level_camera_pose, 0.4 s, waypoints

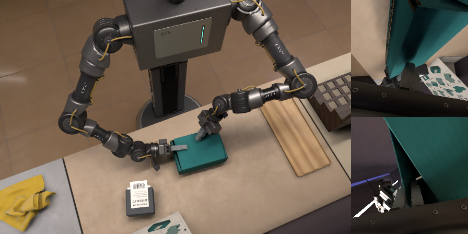R 50 1288 406, 99 7 12, -11 93 34, 9. L 113 1256 440, -45 77 -45, 40 -28 -87, 0. Base. Camera 2251, 1 92 40, 100 -1 0
R512822351599507512489593534009 L528814360455577455540472413000 B500500500

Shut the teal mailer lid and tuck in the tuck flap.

R512823352599506512490593534024 L528815360455577455540472413000
